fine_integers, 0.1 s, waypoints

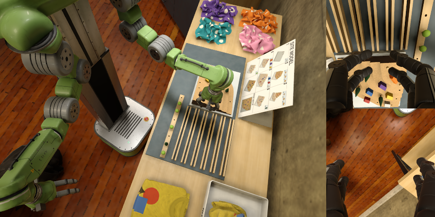R 268 -550 221, 0 0 -100, 54 84 0, 126, tips 18 -74 147, 18 74 147, -18 74 147, -18 -74 147. L 564 151 151, -1 3 -100, -98 -19 0, 31, tips 19 24 147, 18 -23 146, -18 -23 147, -18 24 147. Base. Camera 608 -349 1028, -22 37 -90, 84 55 1
26769,-54966,22090,-8770,-30131,15,12610,1842,-7383,14667,1842,7365,14673,-1842,7365,14673,-1842,-7365,14673,56380,15113,15062,-24063,19942,345,3103,1851,2368,14672,1842,-2336,14647,-1842,-2341,14658,-1842,2354,14655,0,0,0

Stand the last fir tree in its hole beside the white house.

26804,-54923,22197,-8769,-30135,21,12610,1842,-7381,14669,1842,7362,14674,-1842,7362,14674,-1842,-7362,14674,53995,8507,13805,-18258,25478,247,3100,1851,2375,14671,1842,-2345,14642,-1842,-2329,14663,-1842,2344,14660,12,-29,-5
